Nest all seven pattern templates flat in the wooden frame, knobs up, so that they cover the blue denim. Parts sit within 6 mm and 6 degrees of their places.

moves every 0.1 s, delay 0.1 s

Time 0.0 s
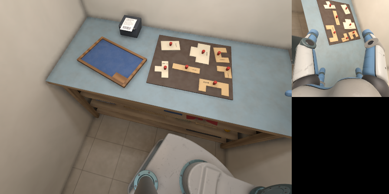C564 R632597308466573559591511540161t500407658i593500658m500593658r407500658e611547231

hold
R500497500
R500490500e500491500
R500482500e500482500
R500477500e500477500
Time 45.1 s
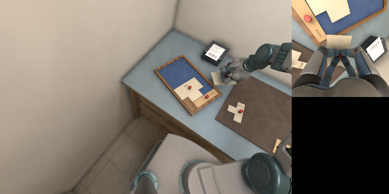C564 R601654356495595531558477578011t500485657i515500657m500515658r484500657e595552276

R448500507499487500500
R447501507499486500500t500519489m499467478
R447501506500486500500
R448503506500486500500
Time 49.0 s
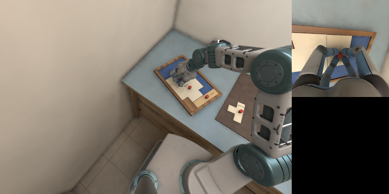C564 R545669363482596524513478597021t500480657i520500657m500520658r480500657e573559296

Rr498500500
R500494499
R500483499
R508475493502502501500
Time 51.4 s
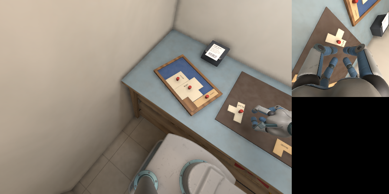C564 R628649297503583556573460555031t500475657i525500657m500525657r475500657e595544223

R545505466495512501500
R545505465494511501500
R544507466494511501500
R543508467493511501500
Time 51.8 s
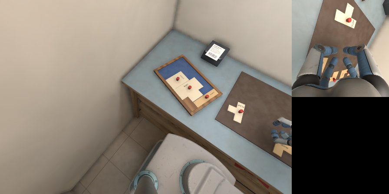C564 R649652280511587548583465544031t500475657i525500657m500525657r475500657e601546219

R542509468493511502500
R539511471493510502500
R533514476493509502500e519512500
R525515481494507502500e518511501
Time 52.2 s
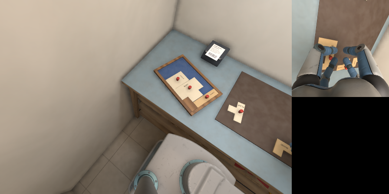C564 R664655269514591539589471535031t500475657i525500657m500525657r475500657e608549219

R517516487495504502500
R511514493497502501500
hold
R500501499
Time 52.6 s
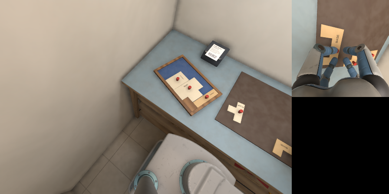C564 R673663262514594531592476531031t500475657i525500657m500525657r475500657e615553220

hold
hold
R500510500
R499519500
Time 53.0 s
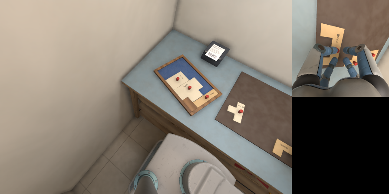C564 R673663262514594531592476531031t500475657i525500657m500525657r475500657e615553220

R499521500
R500516500
R500508500
hold
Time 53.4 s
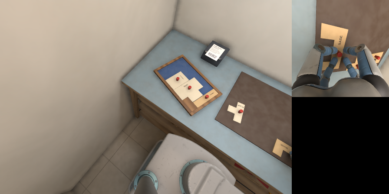C564 R673670262514594531592476531031t500475657i525500657m500525657r475500657e619556221

hold
Rt500504500i495500500m500496500r505500500
hold
hold
Rt500504500i495500500m500496500r505500500
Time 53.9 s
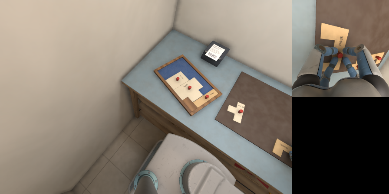C564 R672671262514594531592476531026t500478657i522500657m500523657r478500657e619557221

Ri495500500m500496500r505500500
Rt500504500i495500500m500496500r505500500
Rt500504500i498500500m500496500r502500500
Rt500499500i500500499m500496500r500500499
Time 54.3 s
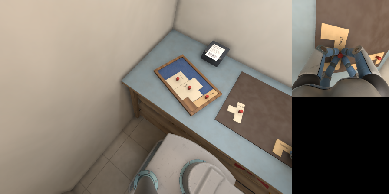C564 R672671262514594531592476531017t500482657i517500658m500518657r483500658e619557221

Ri500500499m500496500r500500499
R500501500t500508497i487500494m500490495r513500494
Rt500517492i475500487m500479488r525500487
Rt500522487i467500478m500471479r532500479
R500499500i468500479
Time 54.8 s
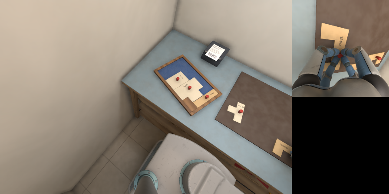C564 R672671262514594531592476531013t500483657i516500657m500515657r485500657e619557221

R500493500t500520488m500472480
R500486501r530500480
R500481500
R500480500
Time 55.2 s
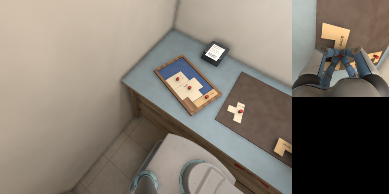C564 R672667262514594531592476531012t500484656i515500657m500514656r485500657e618555221

R500487500
hold
hold
hold
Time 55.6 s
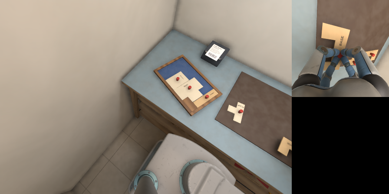C564 R672662262514594531592476531012t500484656i515500657m500514656r485500657e615553220

hold
R490494510499501500500
R480489521499502500500
R471488532500503500500
R467490536500504500500
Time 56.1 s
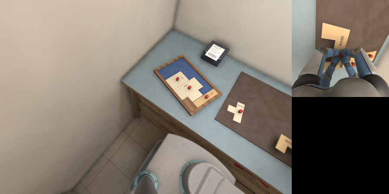C564 R669660266515594531592476530012t500484656i515500657m500514656r485500657e611551222

R464492539499504501500
R463493540499503501500e481494515
R462495541499503501500i469499479r530499480e483496515
R463496540499504500500i469499479r530499480
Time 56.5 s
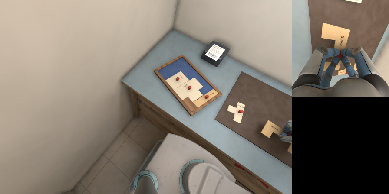C564 R652656284516594529594477524012t500484656i515500657m500514656r485500657e601546230

R462496541500504500500i469499479r530499480
R462497541500503501500i469499479r530499480
R463497540500503501500i469498479r530498480
R463498540499503500500i469498479r530498480
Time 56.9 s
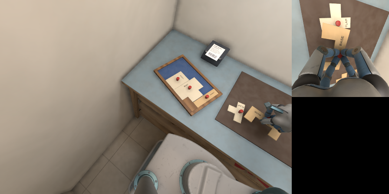C564 R638654299517595528595477519012t500484656i515500657m500514656r485500657e598545236

R463498541499503500500i469498479r530498480
R462498541500504500500i469498479r530498480
R463499540500504501500i469498479r530498480
R462500540500503501500i469498479r530498480
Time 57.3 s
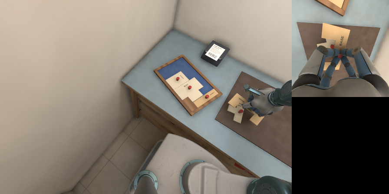C564 R623653316518595526596478515012t500484656i515500657m500514656r485500657e594545247

R463501541500503500500i469498479r530498480
R462502540500503500500i469498479r530498480e488508534
R462502540500503500500i469498479r530498480e487511536
R463503540500504500500i469498479r530498480e485511536
